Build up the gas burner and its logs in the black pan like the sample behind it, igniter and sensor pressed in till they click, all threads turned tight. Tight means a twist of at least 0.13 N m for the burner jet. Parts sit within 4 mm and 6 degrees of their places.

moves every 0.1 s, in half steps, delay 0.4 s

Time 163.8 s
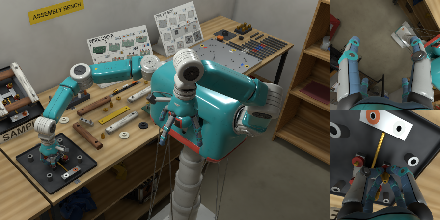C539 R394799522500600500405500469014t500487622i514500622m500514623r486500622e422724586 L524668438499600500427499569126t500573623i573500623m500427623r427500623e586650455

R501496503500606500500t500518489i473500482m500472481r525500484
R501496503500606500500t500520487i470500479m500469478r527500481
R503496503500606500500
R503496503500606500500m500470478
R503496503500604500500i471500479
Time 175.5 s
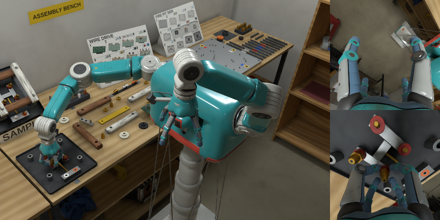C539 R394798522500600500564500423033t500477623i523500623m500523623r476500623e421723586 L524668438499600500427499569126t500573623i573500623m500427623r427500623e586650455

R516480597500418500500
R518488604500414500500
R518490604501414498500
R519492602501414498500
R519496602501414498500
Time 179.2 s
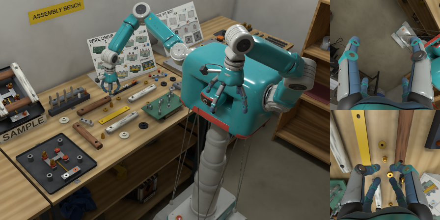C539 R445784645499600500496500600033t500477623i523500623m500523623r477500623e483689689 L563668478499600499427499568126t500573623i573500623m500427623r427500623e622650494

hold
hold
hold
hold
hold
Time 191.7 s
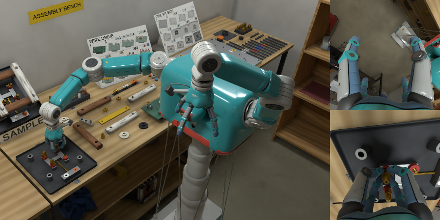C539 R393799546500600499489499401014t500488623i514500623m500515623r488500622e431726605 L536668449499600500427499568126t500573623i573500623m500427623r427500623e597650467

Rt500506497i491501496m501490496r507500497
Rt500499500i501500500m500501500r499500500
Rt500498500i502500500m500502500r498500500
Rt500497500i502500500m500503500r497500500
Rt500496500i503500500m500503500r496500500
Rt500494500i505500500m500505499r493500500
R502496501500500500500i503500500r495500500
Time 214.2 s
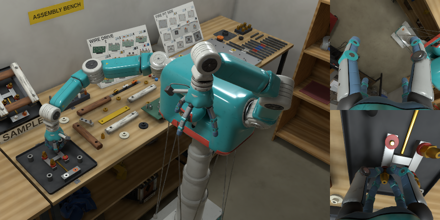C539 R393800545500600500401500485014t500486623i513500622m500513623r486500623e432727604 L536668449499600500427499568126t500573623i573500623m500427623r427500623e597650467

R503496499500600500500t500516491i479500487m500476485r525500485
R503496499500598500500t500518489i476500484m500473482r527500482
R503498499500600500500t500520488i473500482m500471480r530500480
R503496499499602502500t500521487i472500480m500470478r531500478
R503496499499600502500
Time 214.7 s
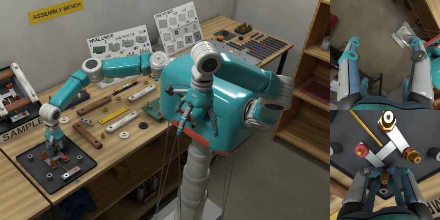C539 R393800545500600499430501571014t500486623i513500622m500513623r486500623e432727604 L536668449499600500427500568126t500573623i573500623m500427623r427500623e597650467

R501498498500600500500
R501498498500600500500
R501496498500600500500
R501498498500600500500
R501498498500600500500
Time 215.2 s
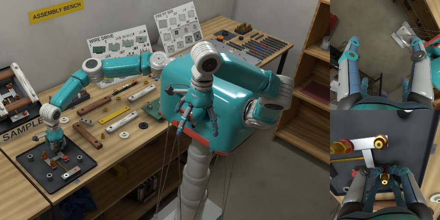C539 R393800546500600499517501599014t500486623i513500622m500513623r486500623e432727604 L536668449499600500427500568126t500573623i573500623m500427623r427500623e597650467

R501498498499600502500
R501496498499600502500e497492497
R501496498500600500500
R501498498500600500500
R501498498500600500500
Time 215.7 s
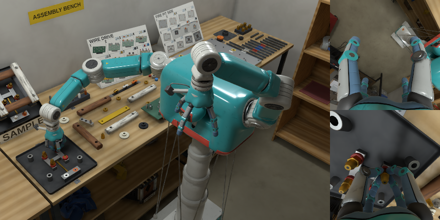C539 R393800546501600499590500543014t500486623i513500622m500513623r486500623e432727604 L536668449499600500427500568126t500573623i573500623m500427623r427500623e597650467

R500498500500600500500
R498498499500600500500
R500498500500582500500
R500498500500542500500
R499498502500514500500i471500479m499472480
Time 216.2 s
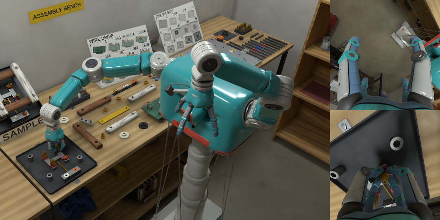C539 R393800545500600499587500452014t500486623i514500622m500513623r486500623e432726604 L536668449499600500427499568126t500573623i573500623m500427623r427500623e597651467

R498498504m499474482
hold
Rt500513493i482500490m500485491r518500490
Rt500501499i498500499m500498499r502500499
Rt500499500i501500500m500501500r499500500
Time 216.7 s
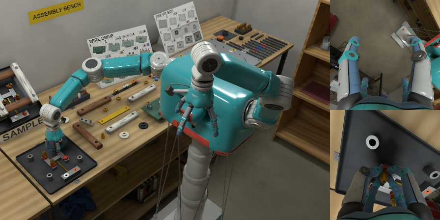C539 R393800545500600499549499413013t500484623i514500622m500511622r487500623e432726604 L536668449499600500427499568126t500573623i573500623m500427623r427500623e597651467

Rt500498500i502500500m500503500r497500500
Rt500497500i503500500m500503500r497500500
Rt500493500i506500500m500509500r492500500
Rt500495500i507500500m500510500r492500500
Ri505500500r494500500
Ri502500500m500504501
hold
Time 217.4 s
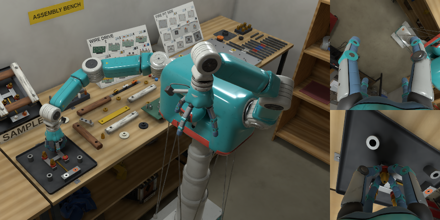C539 R393800545500600499548499412021t500480624i518500623m500515622r483500623e432726604 L536668449499600500427499568126t500573623i573500623m500427623r427500623e597651467

R502488501
R502468501
R507452505500494500500r501500500
R517442512500478500500
R531444520500456500500
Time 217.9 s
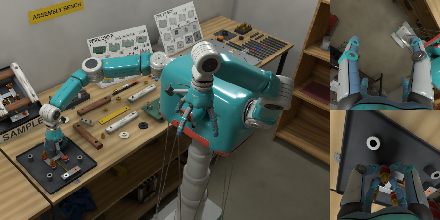C539 R393800545500600499548499412034t500476624i523500623m500523623r476500623e432726604 L536668449499600500427499568126t500573623i573500623m500427623r427500623e597651467

R545462531500434500500
R555478539500420500500
R558488541500418500500
R557490540500418500500
R557492540501416498500
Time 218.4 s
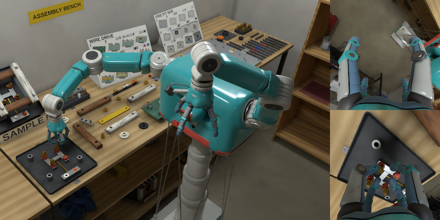C539 R398788548500600499568500427034t500476624i523500623m500523623r477500623e431719610 L536668449499600500427499568126t500573623i573500623m500427623r427500623e597651467

R558494541501414498500
R558494541500416500500
R557494540500418500500
R557496538501418498500
R559496539501416498500e515476535
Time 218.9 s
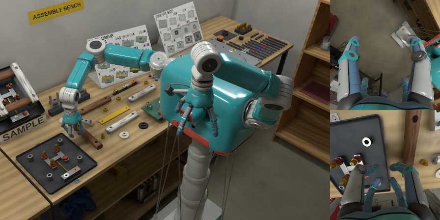C539 R414785560500600500600500498034t500476624i523500623m500523623r477500623e433713626 L536668449499600500427499568126t500573623i573500623m500427623r427500623e597651467

R558496541500414500500
R555496539500418500500
R554498537501422498500
R545498531501434498500
R532496523500452500500
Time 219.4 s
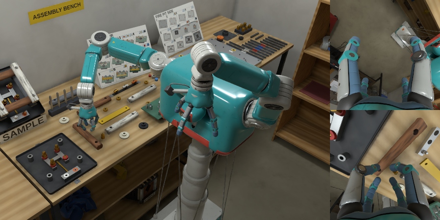C539 R430785570500600500571500570034t500476624i523500623m500523623r477500623e437708638 L536668449499600500427500568126t500573623i573500623m500427623r427500623e597651467

R520496515500470500500
hold
hold
hold
R502498501
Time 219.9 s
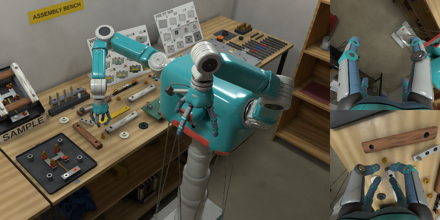C539 R441785579500600500518500598034t500476624i523500623m500523623r477500623e441704646 L536668449499600500427500568126t500573623i573500623m500427623r427500623e597651467

R502500501500498500500t500501500i499500500m500499500
R502508501500490500500
R502520501500480500500
R504536502500468500500
R505550504500458500500
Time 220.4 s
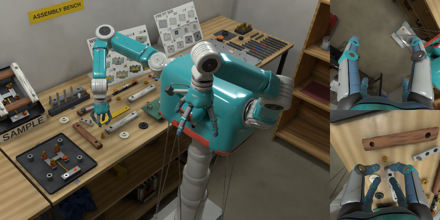C539 R442785579500600500515500599034t500476624i523500623m500523623r477500623e441703646 L536668449499600500427499568126t500573623i573500623m500427623r427500623e597651467

R505560504500460500500
R504562502500468500500
R502554501500482500500
R502538501
R501528503e496512489
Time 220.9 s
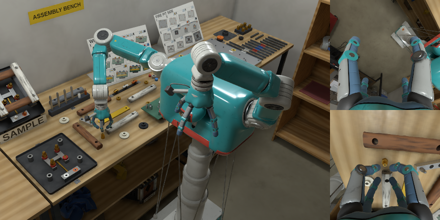C539 R442795579500600500488500599032t500477623i522500623m500522623r477500623e440708644 L536668449499600500427499568126t500573623i573500623m500427623r427500623e597651467

R501520503
R500510500
hold
R500498500
R502498501500498500500
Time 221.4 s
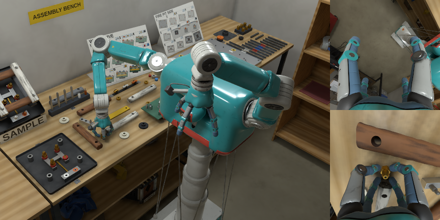C539 R443807580500600500477500597032t500477623i522500623m500522623r477500623e438715641 L536668449499600500427500568126t500573623i573500623m500427623r427500623e597650467

hold
hold
Rt500504500i497500500m500496500r504500500
Rt500513500i489500500m500488500r512500500
Ri488500500m500488500r512500500
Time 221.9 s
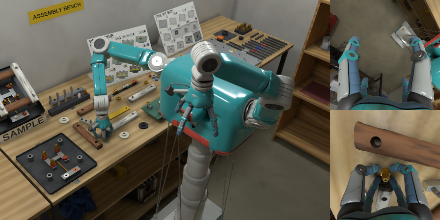C539 R443809579500600500476500597032t500477623i522500623m500522623r477500623e437716640 L536668449499600500427499568126t500573623i573500623m500427623r427500623e597650467

Rt500504498i495500498m500494498r506500498
Rt500504495i491500494m500492494r507500495
Rt500509493i486500491m500486491r510500492
R500494500t500509495i487500493m500488493r509500495
R500478500t500506497i490500495m500491495r505500497
R500460500t500505498i492500496m500493497r502500499
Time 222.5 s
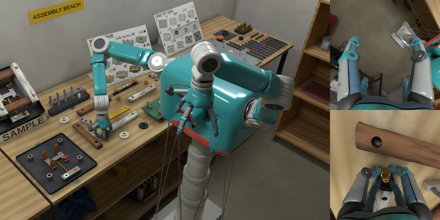C539 R443808579500600500476500597017t500485625i517500624m500516625r487500624e437716640 L536668449499600500427499568126t500573623i573500623m500427623r427500623e597650467

R500440500
R499424497500496500500
R484424478500476500500t500506497i490500495m500491495r505500498
R465436456500450500500t500507496i489500494m501490494r506500497
R450456441500432500500t500508496i487500493m501488494r508500496
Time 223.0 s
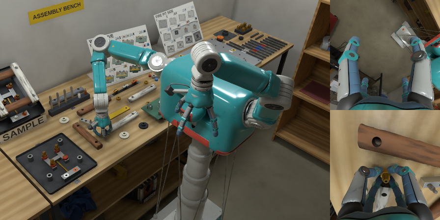C539 R443804579500600500476500597016t500485622i516500622m500515622r487500621e438714641 L536668449499600500427500568126t500573623i573500623m500427623r427500623e597650467

R443472431498422499500m501489494
R444486429500418500500
R444492429500416500500r507499497e479518434
R443496431500418500500e481516428
R442498429500418500500
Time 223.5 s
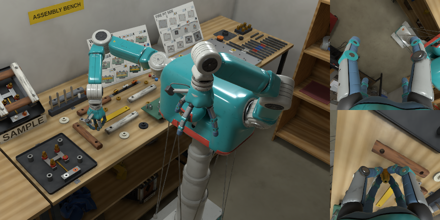C539 R436787571500600500446500584016t500485622i516500622m500515622r487500621e437708639 L536668449499600500427500568126t500573623i573500623m500427623r427500623e597650467

R444502429498416499500
R443506431497416501500
R448510440499426502500
R457516448499438502500
R470520465499456502500
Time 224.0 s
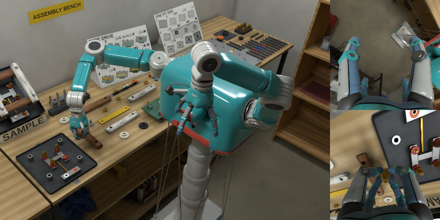C539 R419786551500600500402500522016t500485622i516500622m500515622r487500621e432714620 L536668449499600500427500568126t500573623i573500623m500427623r427500623e597650467

R484522482499474502500i487499494m501489495r506499497
R494514493499488502500
Ri487499493m501489495r506499497
hold
Ri487499493m501489494r506499497
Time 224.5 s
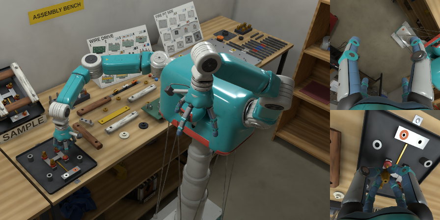C539 R406790535501600499408500460016t500485622i516500622m500515622r487500621e431721602 L536668449499600500427499568126t500573623i573500623m500427623r427500623e597650467

Rt500508496i487499493m501489494r506499497
Ri487499493m501489494r506499497
Ri487499493m501489495r506499497
R501496503i487499493m501489495r506499497
Ri487499493m501489495r506499498
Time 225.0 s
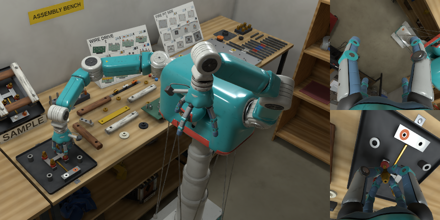C539 R405792534500600499411499455016t500485622i516500622m500515622r487500621e431722600 L536668449499600500427499568126t500573623i573500623m500427623r427500623e597650467

Ri487499493m501489495r506499498
Ri487499493m501489494r506498497
Ri487499493m501489494r506498497
R499504502i487498493m501489494r506498497
R498518504i487498493m501489495r506498497
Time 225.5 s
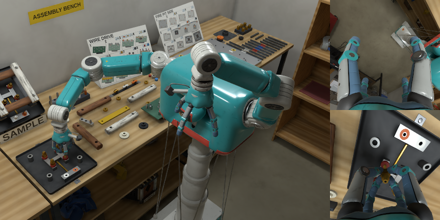C539 R405792534500600499411499455016t500485622i515500622m500515622r487500622e431722601 L536668449499600500427500568126t500573623i573500623m500427623r427500623e597650467

R500526504i487498493m501489495r506498497
R501522503i487498493m501489495r506498497
R500516500i487498493m501489494r506498497
R502514501i487498493m502489494r505498497
R502510501i487498492m502489494r505498497
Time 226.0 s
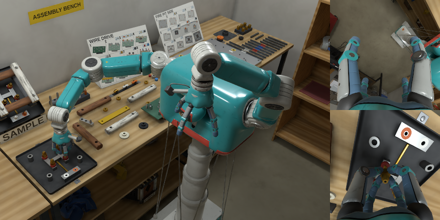C539 R405795535500600499411500455016t500485622i515500622m500515622r487500622e432723600 L536668449499600500427499568126t500573623i573500623m500427623r427500623e597650467

Ri487498493m502489495r505498498
Ri487498493m501489495r506498498
R502500501i487498494m501489495r506498498
Rt500509495i487498493m501489494r506498497
R502500501500520500500t500513493i481498489m502482490r513498493
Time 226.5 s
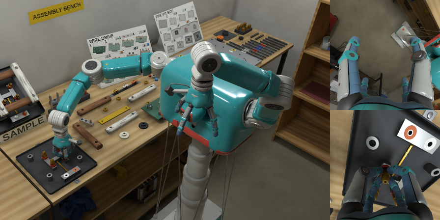C539 R405800535500600499411499455016t500485622i515500621m500514622r487500621e432726600 L536668449499600500427499568126t500573623i573500623m500427623r427500623e597650467

R502500501500560500500t500519488i473498481m501474482r521498486
R502500501500592500500i472498481m501474482r521498487
R503500499500602500500i473498481m502474482r520498487
R503498499500604500500i473498481m502474483r520498488
R503498499500606500500i473498481m502474483r520498488
R503500499500606500500i473498481m502474483r520498488
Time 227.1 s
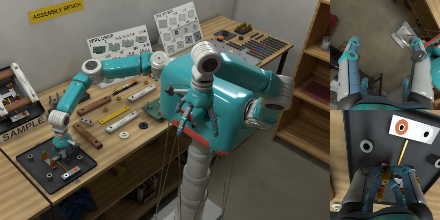C539 R405800535500600499401500484014t500486622i515500621m500514621r488500621e432726600 L536668449499600500427499568126t500573623i573500623m500427623r427500623e597650467

R501500498500604500500i473498481m502474483r520498488
R501500498500604500500i473498481m502474482r520498487
R501500498499604502500i473498481m502474482r520498487e500496500
R500500500499604502500i473498481m502474483r520498488
R498498499500604500500i473498481m502474483r520498488
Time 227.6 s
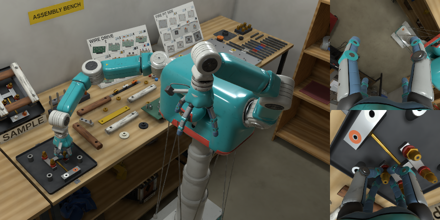C539 R405800535500600500432500574014t500486621i515500621m500514621r488500621e432726599 L536668449499600500427499568126t500573623i573500623m500427623r427500623e597650467

R498500499500604500500i473498481m502474483r520498488
R498500499500604500500i473498481m502474483r520498488
R497500501500604500500t500519488i473498481m502474483r520498488
R497500501499604502500i472498481m502474482r519498488
R497500501499604502500i472498481m502474482r519498488
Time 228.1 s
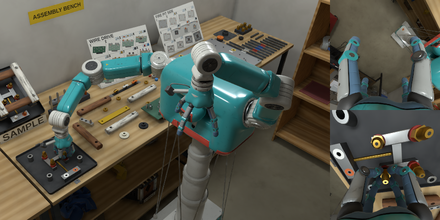C539 R406800534500600500524500597014t500486621i515500621m500514621r488500621e432726599 L536668449499600500427499568126t500573623i573500623m500427623r427500623e597650467

R497500501500606500500i472498481m502474483r519498488
R499500502500604500500i472498481m502474483r519498488
R498500504500604500500i472498481m502474483r519497488
R498500504500604500500i472498480m502474482r519497488
R498500504500604500500i472498480m502474482r519497488e499496497
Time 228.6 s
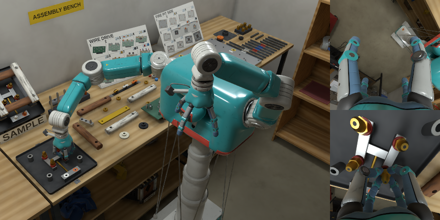C539 R405800534500600499594500533014t500486621i515500621m500514621r488500621e432727599 L536668449499600500427499568126t500573623i573500623m500427623r427500623e597650467

R498500504501604498500i472498480m502474482r519497488
R500500504501604498500i472498480m502474482r519497488
R500500504502604501500i472498480m502474482r519497488
R500500504502604501500i472498480m502474482r519497488
R501500503500584500500i472498480m502474482r519497488
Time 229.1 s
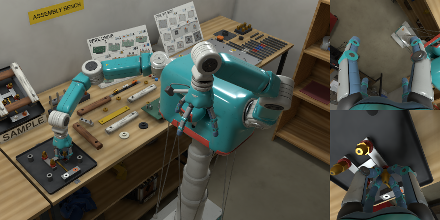C539 R405800534500600499579499439014t500486621i515500621m500514621r488500621e432726599 L536668449499600500427499568126t500573623i573500623m500427623r427500623e597651467

R501500503500542500500i472498480m502474482r519497488
R501500503500512500500i472498480m502474482r519497488
Ri472498480m502474482r519497488
Ri472498480m502474482r519497488
Rt500511494i483498491m501485492r511498495
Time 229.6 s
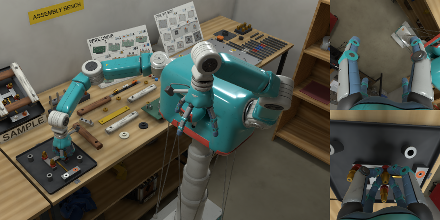C539 R405800534500600499505499400014t500486621i515500621m500514621r488500621e432726599 L536668449499600500427499568126t500573623i573500623m500427623r427500623e597651467

Rt500501500i498500500m500498500r501500500
Rt500499500i501500500m500501500r499500500
Rt500498500i502500500m500502500r498500500
Rt500497499i503500499m500503499r497500499
Rt500494500i505500500m500506500r492500500
Rt500493501i507500501m500507501r491500501
Ri504500501
Ri503500501
R502496501i501500501r497500501
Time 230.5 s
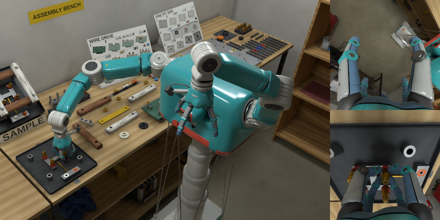C539 R405800534500600499503499400020t500483622i518500622m500517622r486500621e432727599 L536668449499600500427500568126t500573623i573500623m500427623r427500623e597651467

R502496501500480500500
R502496501500438500500
R503496499500406500500t500499500
R503496499500396500500
R502496501500394500500
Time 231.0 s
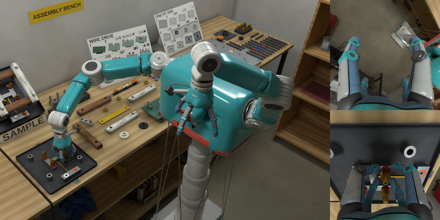C539 R405800534500600499503499400034t500476623i524500623m500523623r477500622e432727599 L536668449499600500427499568126t500573623i573500623m500427623r427500623e597651467

R502496501500394500500
R501496503500396500500
R502496501500396500500
R502498501500394500500
R500498500498394499500
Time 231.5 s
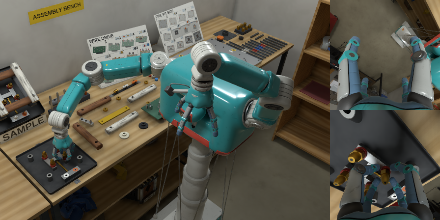C539 R405800534500600500575500434035t500476623i524500623m500524623r476500623e432727599 L536668449499600500427499568126t500573623i573500623m500427623r427500623e597651467

R499496502498396499500
R501496503500394500500
R502496501500394500500
R502496501500394500500
R502496501500394500500
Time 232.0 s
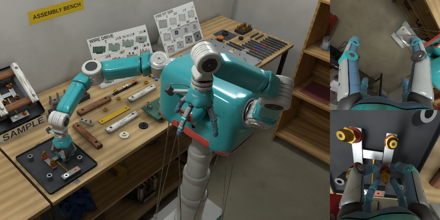C539 R405800534500600499596500528035t500475623i524500623m500524623r476500623e432727599 L536668449499600500427499568126t500573623i573500623m500427623r427500623e597651467

R501498503499394502500
R501498503500396500500
R501496503500394500500
R501496498498394499500
R500496500500394500500
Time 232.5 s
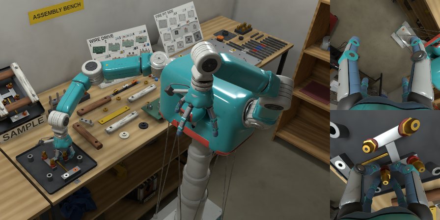C539 R405800534500600500527500596035t500475623i524500623m500524623r476500623e432727599 L536668449499600500427499568126t500573623i573500623m500427623r427500623e597651467

R502498501500394500500
R502496501500394500500
R501496503500394500500
R501496503500396500500
R502498501500394500500
